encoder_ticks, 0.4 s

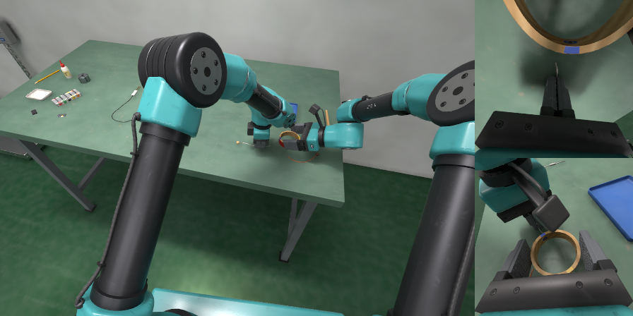R joints 5 47 92 70 49 47, 662 -110 903, 29 87 -39, 95 -32 0, 74. L joints -24 54 94 -27 44 139, 650 -2 862, 0 0 -100, -100 -6 0, 1. Camera 46 9 1497, 64 8 -77, 12 -99 0
2101,2583,3100,2849,2605,2577,74,1774,2663,3115,1745,2546,3625,1

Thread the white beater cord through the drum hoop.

2101,2583,3100,2849,2605,2577,68,1792,2628,3111,1928,2480,3454,0
